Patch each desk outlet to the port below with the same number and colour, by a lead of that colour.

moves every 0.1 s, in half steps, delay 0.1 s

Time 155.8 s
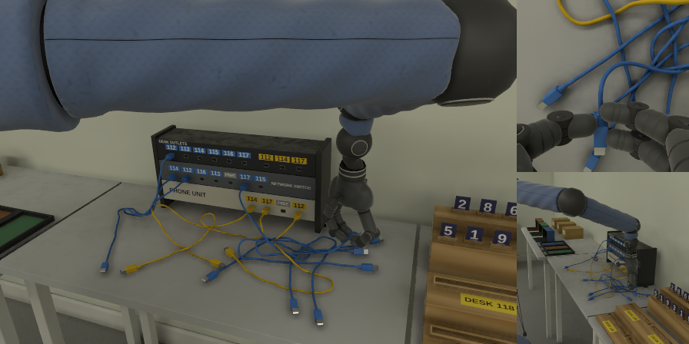C523 R547644473501600509434494575005t500483658i515506660m485514661e552517367

R388478492501476506500t500518489i500487492m500484491e500492504
R386482515500476504500t500520488i500485491m500482490e495496533
R385490527498476505500t500522486i500483490m500480489
R388482534499476507500t500521487i500484490m500481489
R398462536501478506500t500518489i500487492m500484491
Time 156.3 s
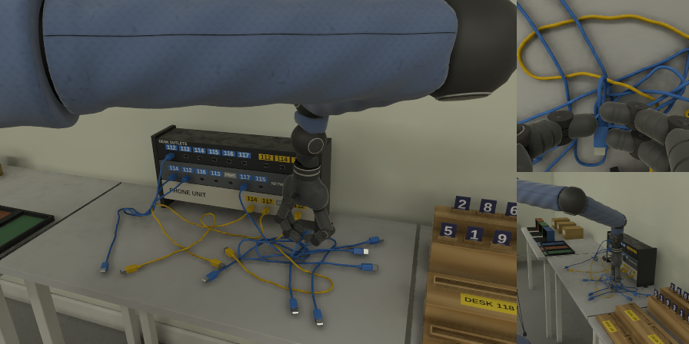C523 R518641474495600509420491559004t500483659i515506659m485514661e552516368

R404440535501478506500t500516490i500488493m500485492e491480553
R411428536501478506500
R412430543500480504500t500517490i500487493m500484492
R413444551498482505500t500519488i500486491m500482490
R437468569497486503500t500521486i500484490m500481489
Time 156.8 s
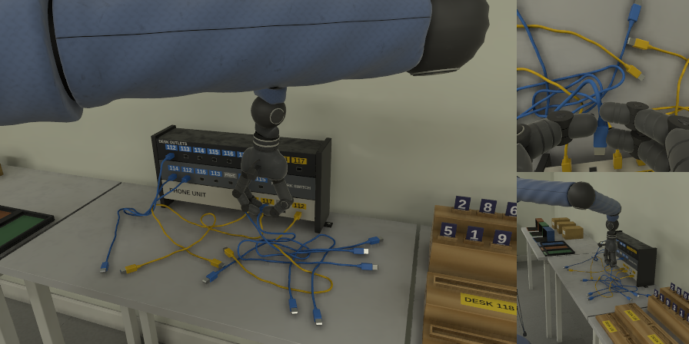C523 R494626484490599508410487542005t500483659i515506660m485514661e549511382

R465488582499490503500t500519489i500486492m500483491e470490584
R495506579501494502500t500517490i500488493m500485492
R516514568i500487492m500484491
R520514548t500520488i500485491m500482490
R515506533t500522486i500484490m500481489
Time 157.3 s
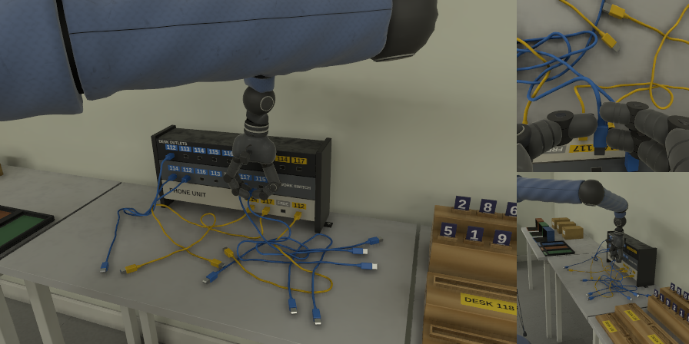C523 R490626503487599506408486536005t500483659i515506660m485514661e542510401

R505500515
R500498504t500518489i500487492m500483491
Rt500517490i500488493m500485492
hold
hold
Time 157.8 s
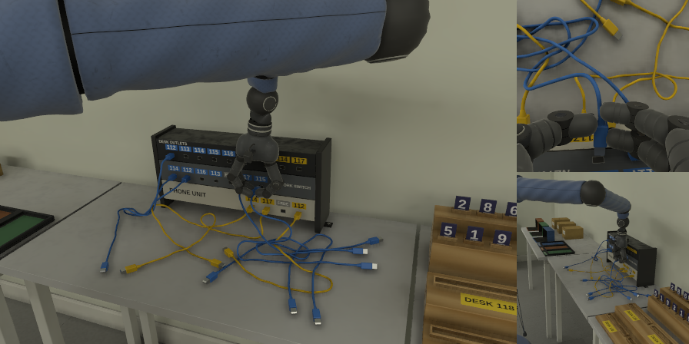C523 R491626507487599506408486536005t500483659i515506660m485514661e541511404

hold
hold
R499498498
hold
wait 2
R496498502
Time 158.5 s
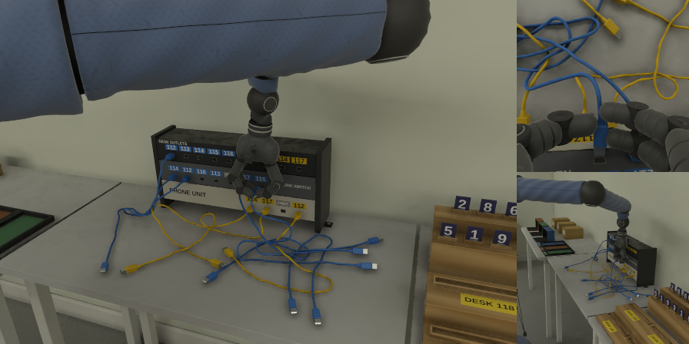C523 R492627507487599507408486536005t500483659i515506660m485514661e541511404

R498500505500498500500
R501498506
R501498506
R500498504
R500498504502500499500
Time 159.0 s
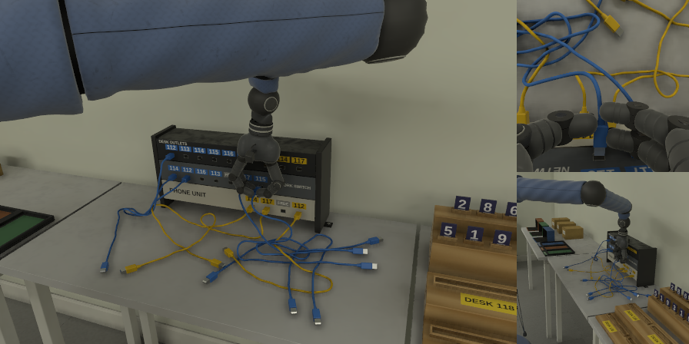C523 R492627508487599506408486535005t500483659i515506660m485514661e540511405

R500498504
R500498504
R500498504
R501498506
R501498506498500496500
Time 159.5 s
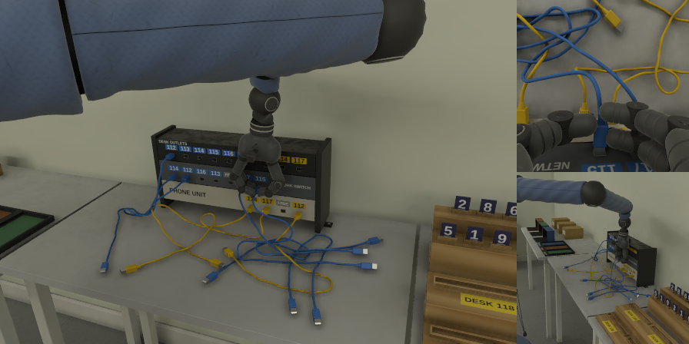C523 R493627510487599507408486535005t500483659i515506660m485514661e540511406

R502498508499500494500t500519488i500486492m500483490
Rt500521486i500485490m500481488
Rt500523484i500483489m500479487
R499498503
Rt500523485
hold
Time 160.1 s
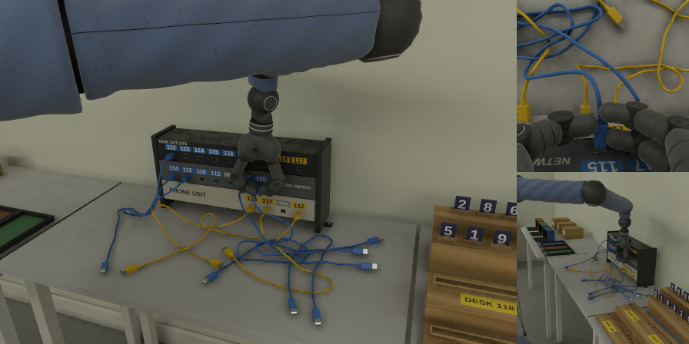C523 R493627511489599507407488535004t500483659i515505659m485514661e539511407

R499498507503500497500
R500498509505500496500
R501498513506502495500
R502498514
R503498516504500498500
R505498520
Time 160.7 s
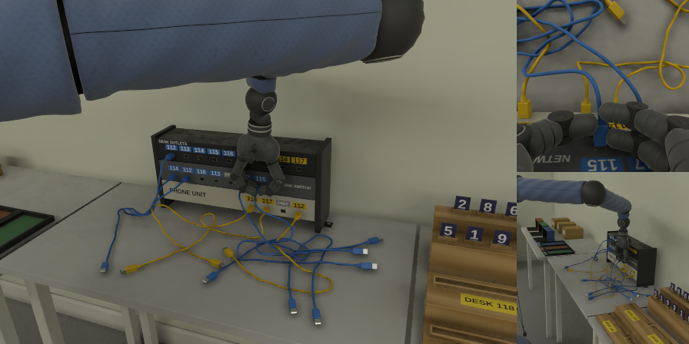C523 R493627511492599510407489535004t500483659i515505659m485514662e540511407

R506498522
R506498523
R506498522
R507498525
R508498527
